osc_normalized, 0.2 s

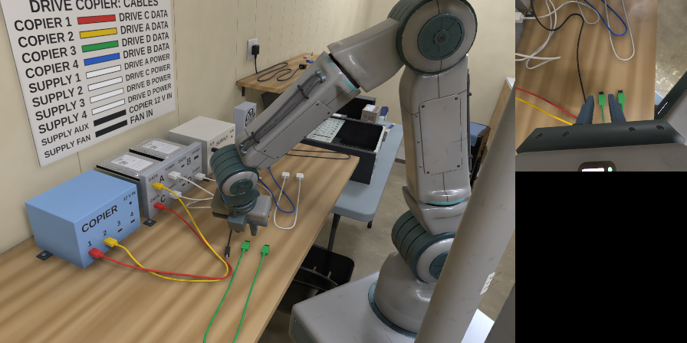R 326 245 59, 34 -32 -88, -68 -73 0, 26. Base. Camera -248 565 548, 76 -45 -47, -48 -88 6

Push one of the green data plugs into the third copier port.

[-0.003, 0.007, -0.108, 0.000, 0.000, 0.000, 0.53, 0.000, 0.000, 0.000]
